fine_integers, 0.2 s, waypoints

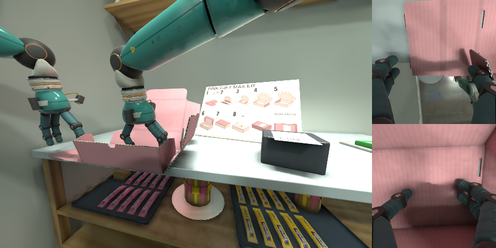R 496 221 820, 21 -2 -98, 2 -100 3, 77, tips 0 -47 145, 12 47 147, -12 48 146. L 449 457 846, 16 -5 -99, -7 -100 4, 119, tips 0 68 146, 12 -68 146, -12 -68 147. Base. Head 14 8. Camera 181 21 948, 96 24 -14, 24 -97 0
49599,22122,82032,30965,354,3342,7667,0,-4655,14512,1152,4686,14663,-1151,4757,14592,44932,45702,84648,30824,-1076,2565,11909,0,6812,14581,1152,-6792,14648,-1151,-6822,14675,0,0,0,2438,1396

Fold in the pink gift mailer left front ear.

49621,21979,80231,30704,373,3267,8075,0,-5156,14711,1151,4686,14659,-1151,4656,14792,45138,42685,84642,30946,418,2046,11988,0,6905,14553,1152,-6696,14659,-1152,-6813,14683,2,1,0,2441,1398
